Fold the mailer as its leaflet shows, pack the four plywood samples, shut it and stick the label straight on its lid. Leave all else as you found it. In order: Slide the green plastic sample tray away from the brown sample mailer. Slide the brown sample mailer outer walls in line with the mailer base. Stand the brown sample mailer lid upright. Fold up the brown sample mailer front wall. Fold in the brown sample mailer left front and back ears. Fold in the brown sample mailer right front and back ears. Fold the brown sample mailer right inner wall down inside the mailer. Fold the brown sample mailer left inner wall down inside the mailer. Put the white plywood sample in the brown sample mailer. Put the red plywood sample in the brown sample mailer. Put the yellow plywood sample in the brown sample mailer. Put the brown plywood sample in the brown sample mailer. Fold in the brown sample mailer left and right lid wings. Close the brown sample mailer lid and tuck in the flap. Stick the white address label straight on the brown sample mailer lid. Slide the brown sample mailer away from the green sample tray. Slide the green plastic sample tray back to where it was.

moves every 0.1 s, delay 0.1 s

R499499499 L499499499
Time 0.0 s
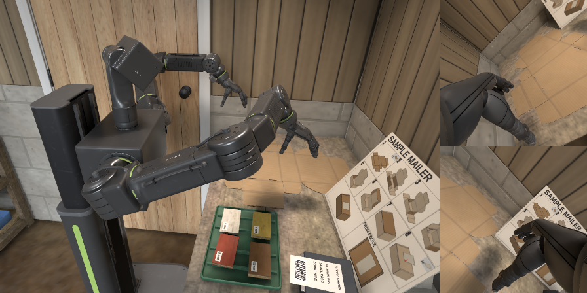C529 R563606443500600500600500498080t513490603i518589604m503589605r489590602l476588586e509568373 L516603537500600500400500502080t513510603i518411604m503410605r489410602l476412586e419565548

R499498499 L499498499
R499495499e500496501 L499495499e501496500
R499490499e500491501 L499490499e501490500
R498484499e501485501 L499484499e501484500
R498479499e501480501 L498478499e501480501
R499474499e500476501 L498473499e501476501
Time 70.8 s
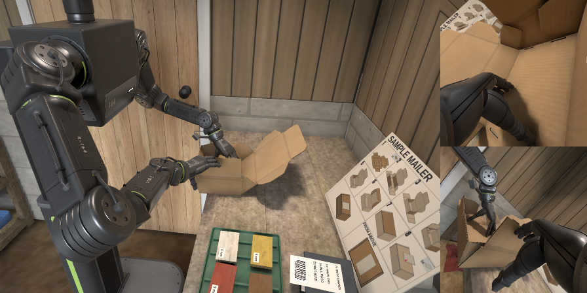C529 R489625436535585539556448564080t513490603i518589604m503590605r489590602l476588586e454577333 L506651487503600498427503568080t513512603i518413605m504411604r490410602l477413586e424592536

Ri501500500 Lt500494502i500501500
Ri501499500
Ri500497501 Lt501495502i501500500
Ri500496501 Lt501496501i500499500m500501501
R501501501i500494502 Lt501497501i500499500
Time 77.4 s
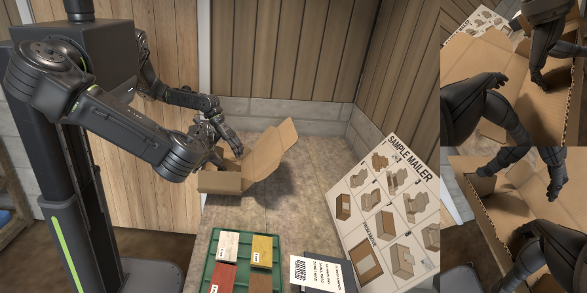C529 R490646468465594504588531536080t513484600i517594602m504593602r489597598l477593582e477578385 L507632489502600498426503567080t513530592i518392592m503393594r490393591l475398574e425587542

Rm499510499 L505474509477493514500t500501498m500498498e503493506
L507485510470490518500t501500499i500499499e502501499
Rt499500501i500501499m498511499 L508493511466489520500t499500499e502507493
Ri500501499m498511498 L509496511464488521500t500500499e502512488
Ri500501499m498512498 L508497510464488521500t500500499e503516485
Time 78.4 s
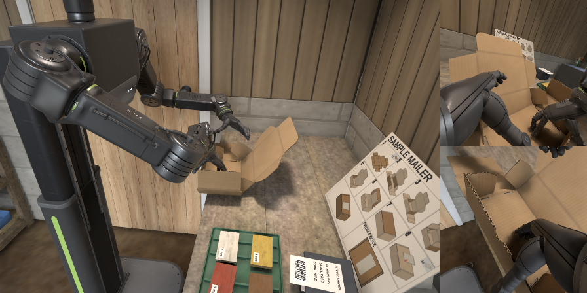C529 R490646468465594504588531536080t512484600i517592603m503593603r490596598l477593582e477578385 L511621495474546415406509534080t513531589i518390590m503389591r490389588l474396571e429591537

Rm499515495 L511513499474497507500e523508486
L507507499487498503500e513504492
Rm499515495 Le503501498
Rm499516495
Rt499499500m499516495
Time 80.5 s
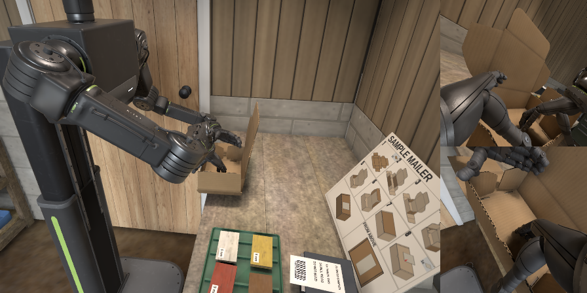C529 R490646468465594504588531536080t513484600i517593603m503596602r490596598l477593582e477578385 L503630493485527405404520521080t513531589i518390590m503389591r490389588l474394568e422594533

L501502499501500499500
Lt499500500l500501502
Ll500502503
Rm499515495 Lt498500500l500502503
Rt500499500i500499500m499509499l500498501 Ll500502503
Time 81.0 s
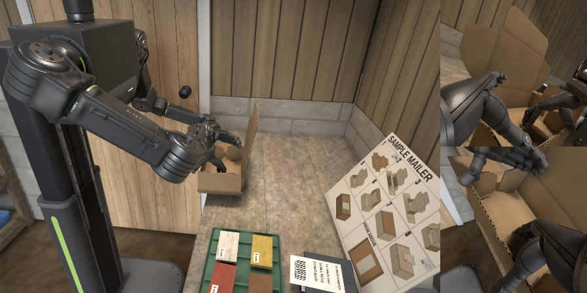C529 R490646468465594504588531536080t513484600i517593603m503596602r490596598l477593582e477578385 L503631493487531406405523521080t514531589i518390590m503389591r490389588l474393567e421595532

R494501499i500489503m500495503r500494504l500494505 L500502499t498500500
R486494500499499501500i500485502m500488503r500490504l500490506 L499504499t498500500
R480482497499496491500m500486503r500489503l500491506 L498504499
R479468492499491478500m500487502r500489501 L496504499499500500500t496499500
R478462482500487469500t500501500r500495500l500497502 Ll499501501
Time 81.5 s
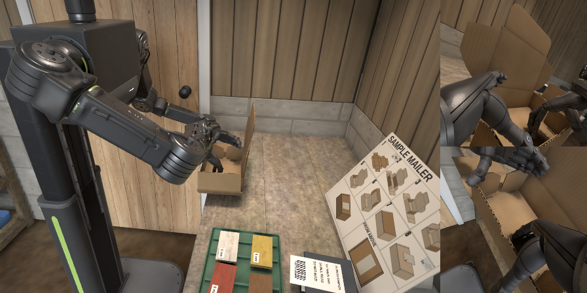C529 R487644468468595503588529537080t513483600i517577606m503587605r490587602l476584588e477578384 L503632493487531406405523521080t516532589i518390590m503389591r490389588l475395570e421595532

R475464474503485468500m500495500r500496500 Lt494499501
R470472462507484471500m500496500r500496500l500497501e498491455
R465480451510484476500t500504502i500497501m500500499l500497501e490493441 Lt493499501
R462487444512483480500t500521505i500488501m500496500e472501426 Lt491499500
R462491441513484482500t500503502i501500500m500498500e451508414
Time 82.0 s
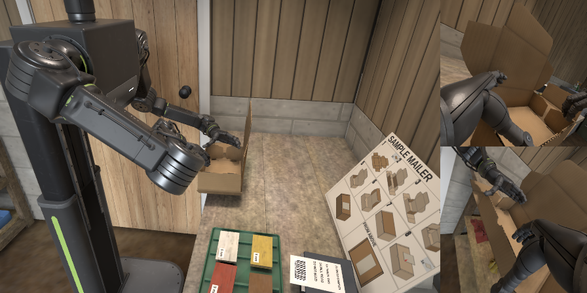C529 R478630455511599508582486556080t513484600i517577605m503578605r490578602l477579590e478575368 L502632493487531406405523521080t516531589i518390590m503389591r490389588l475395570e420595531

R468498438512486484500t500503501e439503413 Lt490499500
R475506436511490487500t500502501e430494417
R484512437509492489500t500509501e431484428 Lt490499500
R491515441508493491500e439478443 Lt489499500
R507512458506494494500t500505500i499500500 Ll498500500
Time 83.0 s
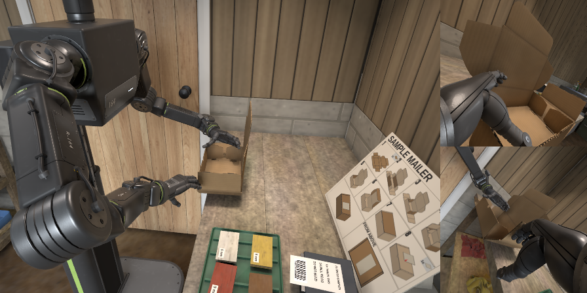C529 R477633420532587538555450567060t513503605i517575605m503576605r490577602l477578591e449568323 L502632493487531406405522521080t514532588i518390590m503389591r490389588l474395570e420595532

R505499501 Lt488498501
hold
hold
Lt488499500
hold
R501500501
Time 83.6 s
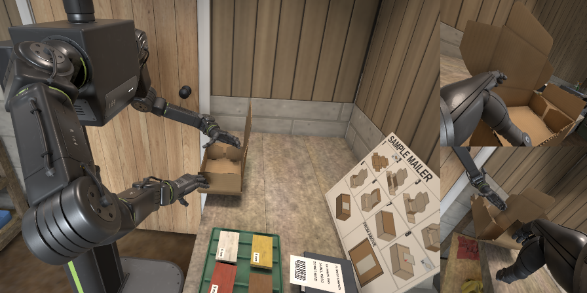C529 R481632420532586539555449567062t512502605i517576605m503577605r490577602l477578591e451567324 L502632493487531406405522521080t514531590i518390590m503389591r490389588l474395570e420595532

Lt487498499l498501501
Lt489498498
hold
Lt487498499l498501501
Lt488498499
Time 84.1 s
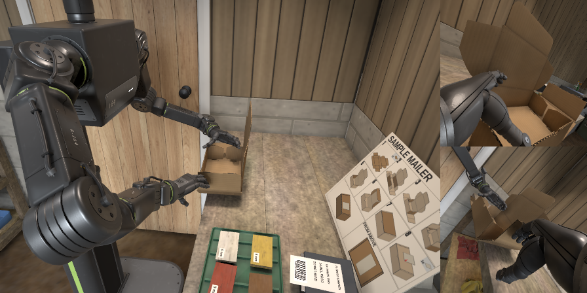C529 R481632421532586539555449567062t512502605i517576605m503577605r490577602l477578591e452567324 L502632493487531406405522521080t512531589i518390590m503389591r490389588l474396570e420595532

Ll498501502
R510500504 Lt489498500l498501502
R523500508 Lt490498500l498503503
R525497514499499501500 Ll498504504
R517494519499498501500 Ll498503503
R508492521497496502500e525493514 Lt491499500
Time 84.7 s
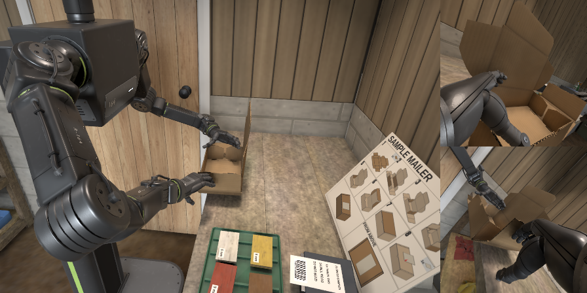C529 R487632423532586539555450567062t512502605i517576605m503577605r490577602l477578591e455567326 L502632493487531406405522521080t512531588i518390590m503389591r490389588l475398573e420595532

R505492521496494503500e528488515 Lt491499501l498502502
R504494516496494503500 Ll498502502
R503496511497495502500 Lt490498501
Ll497501502
Lt489498500l497501502
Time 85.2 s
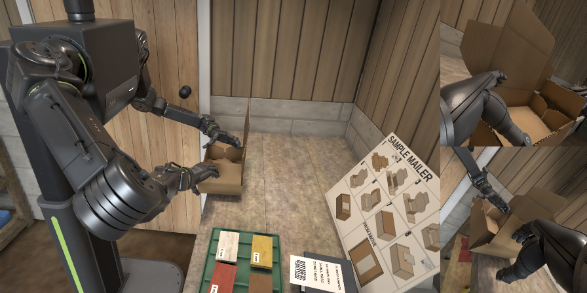C529 R489630431526589537551455573062t513502605i517576605m503577605r490577602l477578591e465564332 L502632493487531406405522521080t513531589i518390590m503389591r490389588l476400574e420595531

Ri501501500
hold
Lt489499499l497501501
R500500501
R502499507498497501500 Ll497500500
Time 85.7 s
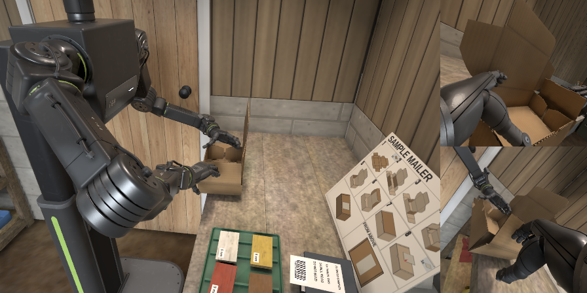C529 R489629431526589537551455574062t513502605i518576606m503577605r490577602l477578591e465563333 L502632493487531406405522521080t513531589i518390590m503389591r490389588l476400575e420595531

R504498515496494503500
R509497521494491504500 Ll497500499
R513498523493490504500 Ll497500499
R516500524493490504500
R516503523494491503500i499501499e531480534
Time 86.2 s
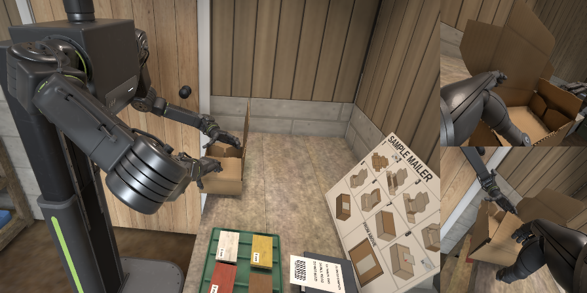C529 R492629438518593533544462582062t513502605i518577605m503577605r490577602l477578591e474559340 L502632493487531406405522521080t513531589i518390590m503389591r490389588l475399574e420595532

R517506522494492501500e527483534 Ll498500501
R517508521494493500500
R516510520494492499500 Lt490498500l498502502
R516511518494492499500 Ll498502503
R515511512495489500500i500500501
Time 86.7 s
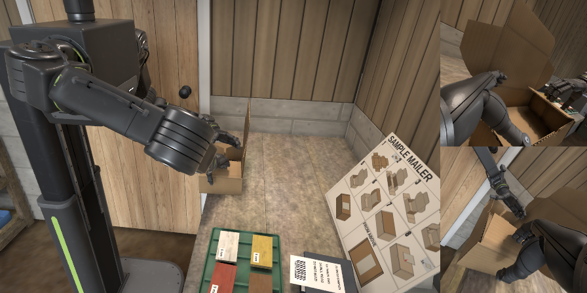C529 R499632447514596526533471590062t513502605i517577605m503576605r490577602l477578591e484552354 L502632493487531406405522521080t513531589i518390590m503389591r490389588l476399574e420595532

R514509508496487500500 Ll497502502
R512507504498486500500
R511506502498486500500 Ll497501500
R508504501499490500500 Lt490499500l497499500
Ll497499500
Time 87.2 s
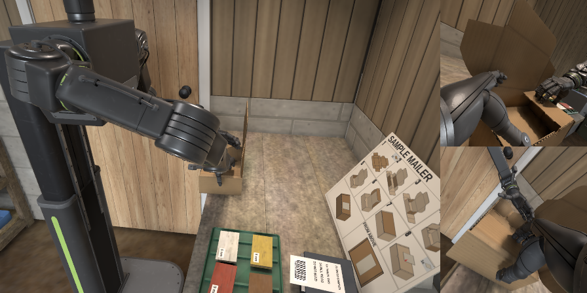C529 R504636451509597524515475596063t513502605i517577605m504577605r490577602l477578591e487552361 L502632493487531406405522520080t513531589i518390590m503389591r490389588l476401575e420595531

Ri500499500 Ll497500500
Lt489499500
Ll497500500
Rm500499500 Ll497499499
R500501500t500501500i500498500m500498500r500499500l500498501 Lt488498499
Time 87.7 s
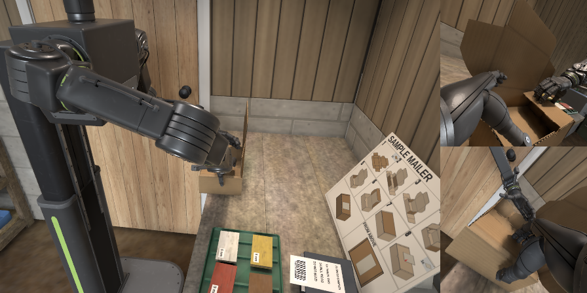C529 R505636451509597524512475596063t513502605i517577605m504577605r490577602l477578591e487552362 L502632493487531406405522520080t513532589i518390590m503389591r490389588l475399574e420595531

R497503503498500500500t500505500i500495500m500495500r500495500l500495501 Lt489498499
R495505505495501501500
R494507506492500502500t500505500i500495500m500495500r500495500l500496500 Ll498501501
R495508506489499503500t500504500i500495500m500495500r500496500l500498500
R497509504487498504500i500499500m500499500r500496500l500497500 Lt490499500
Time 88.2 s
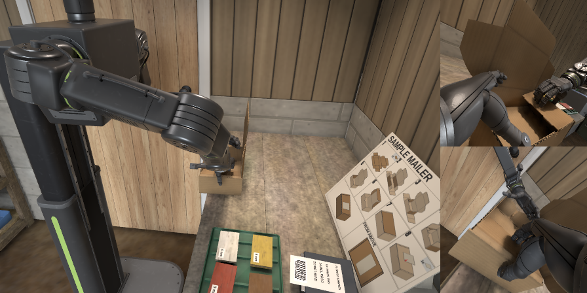C529 R503638452508598519513480597054t513506605i517572605m503573605r490572602l477572592e489550366 L502632493487531406405522520080t513531588i518390590m503389591r490389588l475399574e420595532

R498510503485498505500t501507500i500498500 Ll497501501
R499508501488498505500t501509500i500497500m500499500r500497500l500498500 Ll497501502
R501504501m500498500l500498500 Lt489498500
R500501500497500501500t501509500i500496500m500497500r500497500l500498500 Ll497502502
R500500501499500500500t501511499i500496500m500497500l500498500
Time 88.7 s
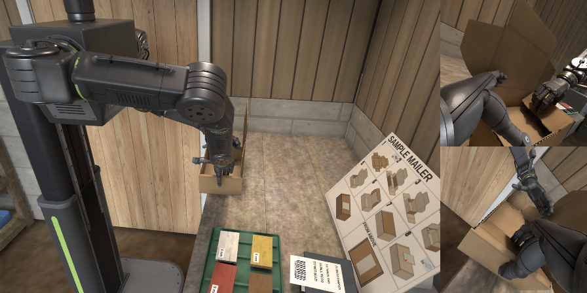C529 R502641452502600503511497599049t513508605i517569605m503571605r490568602l477569592e492540382 L502632493487531406405522520080t513531588i518390590m503389591r490389588l476399575e420595531

Rt501512499i500495500m500497500r500498500 Ll497501501
Rt501513499i500494500m500497500r500498500l500498500 Lt489499501l497500500
Rt501514499m500497500
Rt501516498 Lt489498500
R500501501t501519497i500494499m500497499r500498500l500499500 Lt487498499
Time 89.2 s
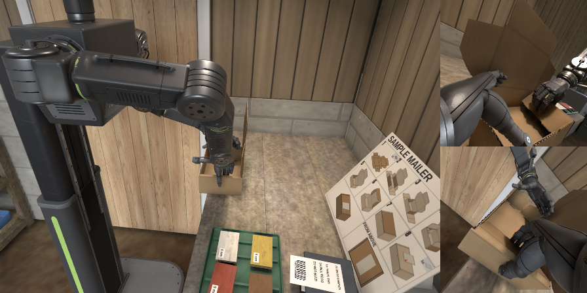C529 R502641452502600502511498599045t513510605i517566605m503568605r490565602l477566592e492539383 L502632493487531406405522521080t513532590i518390590m503389591r490389588l475400575e420595532

R500501499499499501500t501520496i500493499m500496499r500498500l500498500 Lt488498499
R499501498t501520496i500491499m500495499r500497500l500497500
R499502497499498501500t501521496i500491499m500495500r500497500l500497500
R499502498t502521496i500490499m500495500r500496500l500497500 Lt489498500
R499502498500499501500t502521495i500490498m500495499r500496500l500497500 Lt490498500l499501501
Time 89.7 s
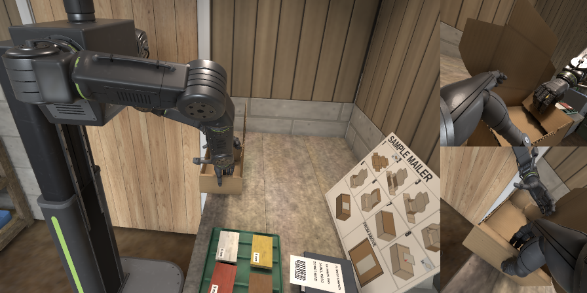C529 R502641451501600501510499599032t512517604i517561605m503562604r490562602l477563592e492539383 L502632493487531406405522521080t512531589i518390590m503389591r490389588l475400575e420595532

R499503498t502522494i500490498m500495499r500496500l500496500
R499503499t502522493i500490497m500495499r500496500l500496500
R499503499t503522493i500490498m500496500
R499503500t503522493i500491498m500496500r500497500l500497500
R499504500t503522493i500491498m500496500
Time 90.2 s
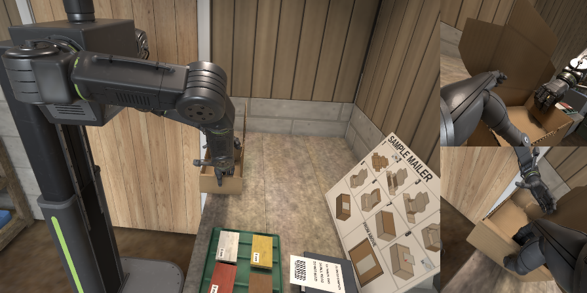C529 R502642449501600500510500600017t513525603i517554604m503555604r490556602l477558592e492540382 L502632493487531406405522521080t512531589i518390590m503389591r490389588l475400575e420595532

R499504500t503523492i500490497m500496499r500497500l500497500 Ll499501501
R499503500t502521492i499489497m500495499r500496500l500496500
R498503500t502521491i499490496m500496499
R499503501t503521490i499490496m500496499r500497500l500497500 Lt491499499
R499504500t503523490i500488496m500495499r500497500l500497500
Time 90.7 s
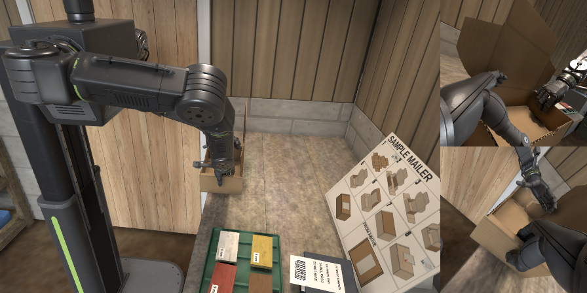C529 R502643448501600500510499600004t513533602i517549603m503550603r490551602l477553592e492541380 L502632493486531406405522521080t512531589i518390590m503389591r490389588l475400575e420595532

R499504500t504523489i500487495
R498504499504500500500t504524488i500486494m501495498r500494498 Lt491499500l500501501
R498504498507500499500t504524487i499485493m501494497r500493497l501498500 Lt492499500
R498503498510500499500t504525487
R498503497511500499500t504526486i500484493m500493497l501497499 Ll499501501
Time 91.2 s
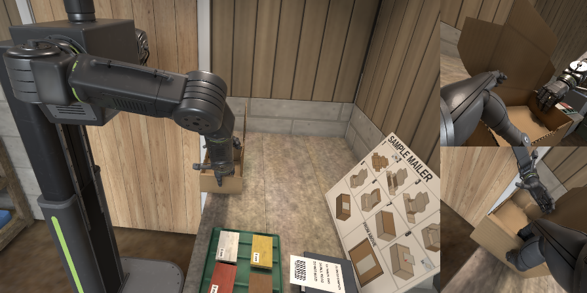C529 R502643448501600505509494599003t513533602i516549604m504550603r489550603l477551592e491543377 L502632493487531406405522521080t513531588i518390590m503389591r490389588l476401575e420595532

R498503497511500499500
R499503496510500499500t505527485 Lt491499501
Rt505527485i499483492m501492496r501493497
hold
Lt490498500
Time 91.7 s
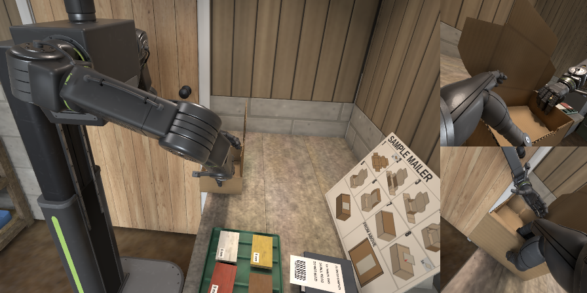C529 R502643448502598518508482598003t513534601i523549604m504550604r489550603l477552592e487553365 L502632493487531406405522521080t512532589i518390590m503389591r490389588l476401575e420595532

R498502498501501500500
Ri492482491m500491495
Lt491499499
R498502498499500500500t503524488i494484492m500492496r502492497
R499504499494500500500t503519491i497485493m499493496r502493497l501496499
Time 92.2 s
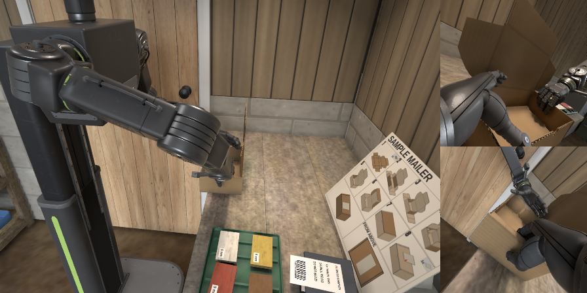C529 R502643447502598519509481598003t513534601i519550604m504550604r489550603l477552592e487554364 L502632493487531406405522521080t513531589i518390590m503389591r490389588l476401575e420595532

R499505500488501501500t503515494i497487495m499493497
R499507501484501502500t502512496i496488495m500494497r501494497l501497499
R500509501483501502500t503510497i499489496 Lt491499500
R500515499490501501500i499491496m501496498r500496498l501499500
R500519497499501500500i500493498m500497499r500498499 Ll498501501
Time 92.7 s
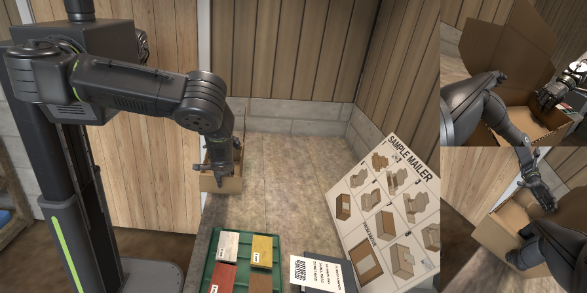C529 R502644448501600501509499600004t513532603i517548604m504549602r490549601l478550591e491543378 L502632493487531406405522521080t513531589i518390590m503389591r490389588l476401575e420595532

R499520496505501500500t502514495m500496499r500499500l499501500
R499516495506500500500t501513495r500499500l499500500
R499511496t501511496i500492497
Rt500510497l501499500
Rt500509497
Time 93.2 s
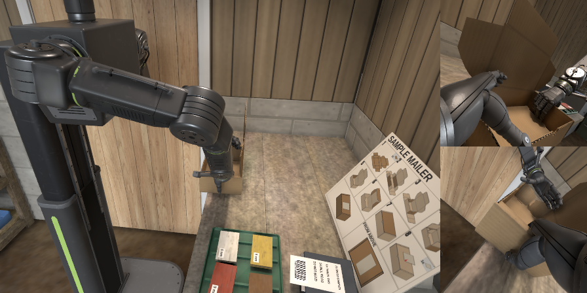C529 R502649448501600505509495599004t514533603i517550604m504550603r490550602l477551592e490550376 L502632493487531406405522521080t512531589i518390590m503389591r490389588l476401576e420595532

hold
Lt491498501
R500500499500500500500 Ll499500501
hold
Lt491499500
hold
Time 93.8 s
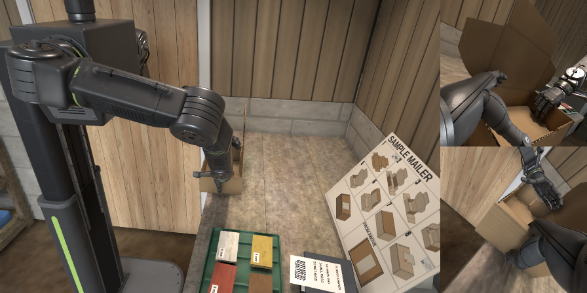C529 R502649448501600505509495600005t513532603i517549604m504550603r490550602l478551592e490550376 L502632493487531406405522521080t513531590i518390590m503389591r490389588l476400576e420595532

R499500499 Ll499501500
Lt491499499l499500500
Ll499499499
R500500499 Ll499499499
R499500499
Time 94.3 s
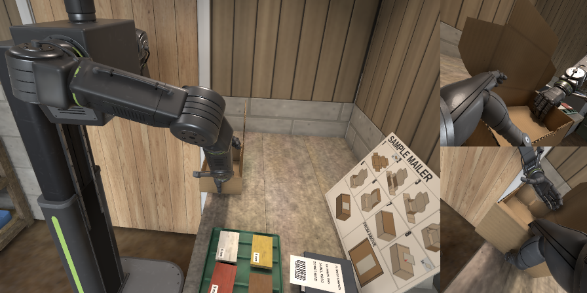C529 R502649448501600505509495599005t513532603i517549604m504550603r490550602l478551592e490550376 L502632493487531406405522521080t513531589i518390590m503389591r490389588l476400575e420595532

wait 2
Ri500492498m500494498l501499500 Ll499500500
hold
R500501499t500506499i500496499m500497499r500499500 L500495501501500499500t497495505i500506505m500506505r500506505l500502503
R500504497t500501500i500500499m500500499r500501500l499500500 L501484505504499498500t499490509i500511509m500511509r500511509l500506506
R500506496500501500500t500499500i500501500m500501500l499501500 L503478512512496496500t500489509i500512509m500512509r500512509l501507507
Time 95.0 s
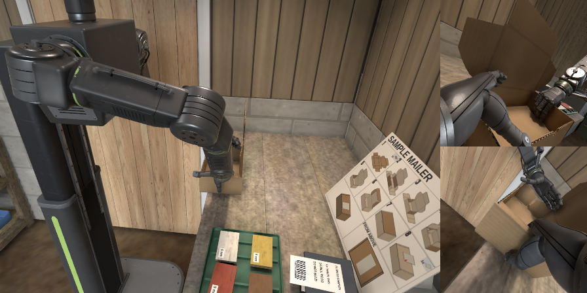C529 R502649448501600505509495599005t513531603i518549605m504549603r490550602l479550592e490550376 L502632493487532406405522521080t512531590i518391591m503390592r490390589l476399575e420595532

Rt500499500i500502500m500502500r500502500l499503500 L505481518523493494500t502491506i500513509m500512508r500513508l501509508
Rt500498499i500502500m500503500r500503500l500503500 L506488522533490492500t501494503i500511506m500512507r500511506l500506505
R499503498t500497500i500503500m500503500r500503500l500504500 L508493523538489491500t500495502i500508504m500505503r500505503
Rt500489500i500511500m500509501r500510500l500511500 L508496523539489491500t500495503i500505502m500505502r500504502l500503502e492455537
R499504498501500500500t500484501i499520501m500515502r500510500l500514500 L508499522539489493500t500493504m500502501e506443543
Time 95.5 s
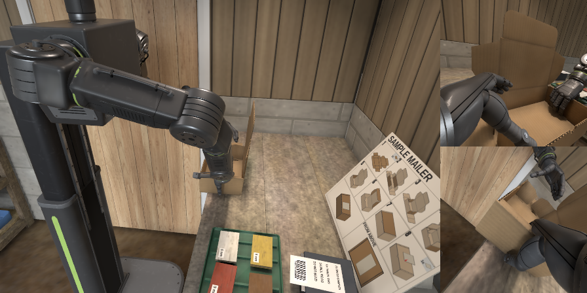C529 R502650447501600505509495599011t513529603i518551604m504553603r490553602l478554592e490551376 L505627502499564423404521519080t512517600i518409603m503408604r490408601l476410584e413584542

Rt500480501i499527500m500518502r500514501l499519500 L505504516537491495500t500491502i500507502m500505501e517444539
Rt500480501i499530498m500519501r500517500l500515499 L503512509533494499500t500502498i500500501m500501500e513476517
Rt500480500i500531494m500520500r500519500l500513497 L501520505530496502500t501500500
R499506498t500474497i501515497m500522498r500524498l500514494 L501527505529496506500t500501501m500498500
R499508498t500470492i501507497m500520495r500528493l500516491 L500529505529495508500
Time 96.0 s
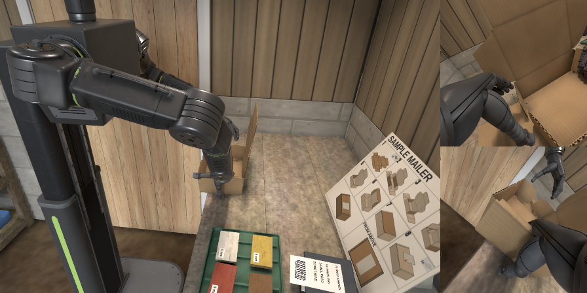C529 R502650447501600505509495599064t513507605i517589603m503579606r490577603l477577591e490551375 L507631510508594466403514518080t513513602i518412604m503411605r490410602l476412585e415570553

R499509498t500469485i501506495m500515493r500522490l498518488 L500523503523496507500
R498510498t500477484i500511492m500512492r500514490l499516487 L500513502
R498510498t497491492m500510493r500505495l499510491 L500505501506499502500
Rt499498497r500502497
Rt499503502l500502497
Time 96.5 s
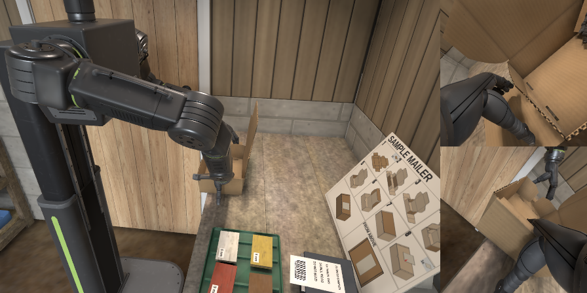C529 R502651447502600505509494599080t512469591i518605594m503604596r490607592l475600576e489552375 L507640513500600494401501515080t513511603i518411604m503410605r490410602l476412586e416581546

Rt499502502
Rt501501501
hold
hold
R498509498
